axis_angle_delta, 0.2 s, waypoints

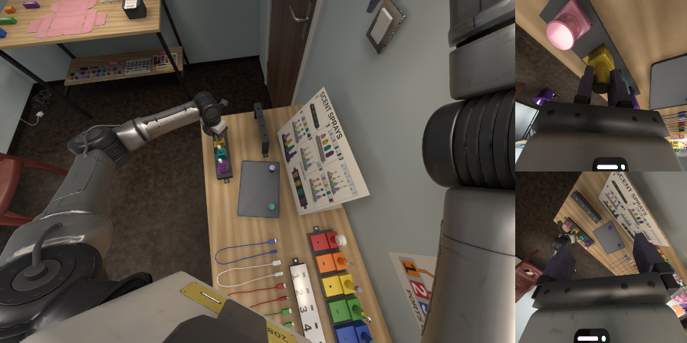R 640 44 591, 22 10 -97, 0 -100 -10, 94. L 530 354 103, 0 0 -100, -19 -98 0, 26. Base. Head 24 69. Camera 211 22 750, 33 15 -93, 40 -91 0

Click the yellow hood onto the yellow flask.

right position: 0.0 0.0 0.0
left position: 0.0 0.0 0.0; gripper: 4.1
base: 0.0 0.0 0.0
